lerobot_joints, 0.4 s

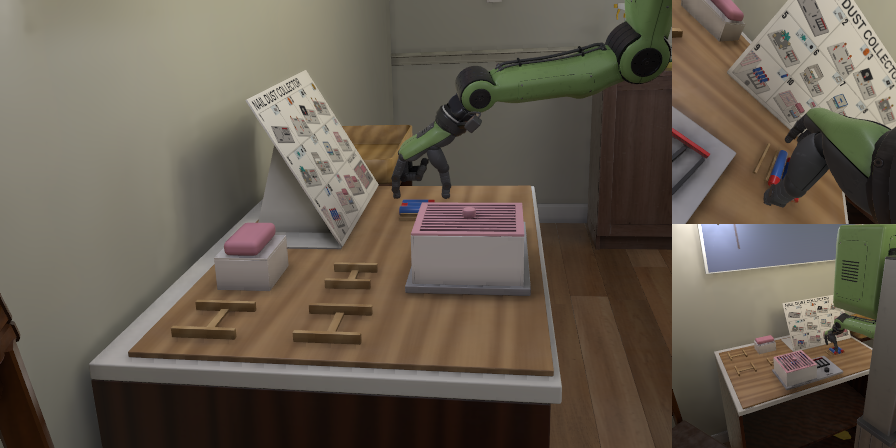R joints -3 18 88 -51 16, 464 -329 842, -3 -16 -99, 98 -21 0, 53, tips 15 0 124, 15 93 126, 6 44 74, -10 40 66. Torso joints 868. Base. Camera 628 1111 1238, 0 -95 -30, -100 2 -6
{"j1.pos": -2.6, "j2.pos": 18.5, "j3.pos": 87.9, "j4.pos": -51.2, "j5.pos": 15.6, "grip.pos": 55, "thumb_x.pos": 14.8, "thumb_y.pos": 0.4, "thumb_z.pos": 124.5, "index_x.pos": 14.8, "index_y.pos": 92.8, "index_z.pos": 125.6, "middle_x.pos": 6.4, "middle_y.pos": 43.6, "middle_z.pos": 74.1, "ring_x.pos": -9.8, "ring_y.pos": 40.2, "ring_z.pos": 65.7, "t1.pos": 868.2, "forward.pos": 0.0, "left.pos": 0.0, "turn_left.pos": 0.0}

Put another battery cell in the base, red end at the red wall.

{"j1.pos": -0.6, "j2.pos": 21.1, "j3.pos": 83.7, "j4.pos": -49.7, "j5.pos": 14.6, "grip.pos": 55, "thumb_x.pos": 15.0, "thumb_y.pos": -0.3, "thumb_z.pos": 124.4, "index_x.pos": 14.7, "index_y.pos": 92.2, "index_z.pos": 125.6, "middle_x.pos": 6.5, "middle_y.pos": 43.6, "middle_z.pos": 74.2, "ring_x.pos": -9.9, "ring_y.pos": 40.8, "ring_z.pos": 64.9, "t1.pos": 868.2, "forward.pos": 0.0, "left.pos": 0.0, "turn_left.pos": 0.0}
